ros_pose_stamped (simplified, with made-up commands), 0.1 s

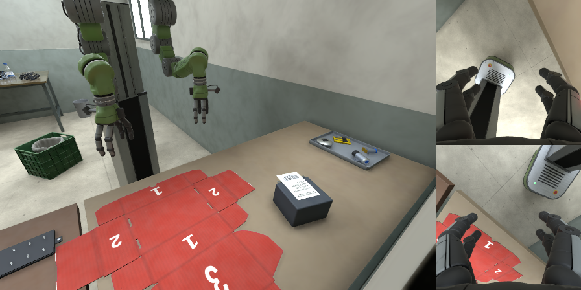R 311 -346 126, 2 0 -100, -39 92 -1, 106, tips 18 -61 147, 18 61 147, -18 61 147, -18 -61 147. L 413 40 127, 3 -1 -100, 46 -89 2, 106, tips 18 61 147, 18 -61 147, -18 -61 147, -18 61 147. Base. Camera 944 -704 488, -44 75 -50, 86 51 1
right_pose: {position: {x: 0.3111, y: -0.3455, z: 0.1264}, orientation: {x: -0.201, y: 0.979, z: -0.003, w: 0.010}}
right_gripper: {position: 0.1061}
right_thumb: {thumb_x: 0.0184, thumb_y: -0.0612, thumb_z: 0.1469}
right_index: {index_x: 0.0184, index_y: 0.0609, index_z: 0.1471}
right_middle: {middle_x: -0.0184, middle_y: 0.0609, middle_z: 0.1471}
right_ring: {ring_x: -0.0184, ring_y: -0.0609, ring_z: 0.1470}
left_pose: {position: {x: 0.4134, y: 0.0404, z: 0.1268}, orientation: {x: 0.971, y: 0.238, z: 0.014, w: 0.006}}
left_gripper: {position: 0.1056}
left_thumb: {thumb_x: 0.0184, thumb_y: 0.0608, thumb_z: 0.1468}
left_index: {index_x: 0.0184, index_y: -0.0608, index_z: 0.1469}
left_middle: {middle_x: -0.0184, middle_y: -0.0608, middle_z: 0.1469}
left_ring: {ring_x: -0.0184, ring_y: 0.0608, ring_z: 0.1469}
base: {forward: 0.0000, left: 0.0000, turn_left: 0.000}

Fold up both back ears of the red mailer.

right_pose: {position: {x: 0.3571, y: -0.3156, z: 0.1253}, orientation: {x: -0.359, y: 0.933, z: -0.008, w: 0.023}}
right_gripper: {position: 0.0913}
right_thumb: {thumb_x: 0.0184, thumb_y: -0.0557, thumb_z: 0.1469}
right_index: {index_x: 0.0184, index_y: 0.0498, index_z: 0.1471}
right_middle: {middle_x: -0.0184, middle_y: 0.0498, middle_z: 0.1471}
right_ring: {ring_x: -0.0184, ring_y: -0.0499, ring_z: 0.1471}
left_pose: {position: {x: 0.4369, y: 0.0907, z: 0.1242}, orientation: {x: 0.898, y: 0.438, z: 0.028, w: 0.014}}
left_gripper: {position: 0.0910}
left_thumb: {thumb_x: 0.0184, thumb_y: 0.0555, thumb_z: 0.1469}
left_index: {index_x: 0.0184, index_y: -0.0496, index_z: 0.1469}
left_middle: {middle_x: -0.0184, middle_y: -0.0497, middle_z: 0.1469}
left_ring: {ring_x: -0.0184, ring_y: 0.0497, ring_z: 0.1469}
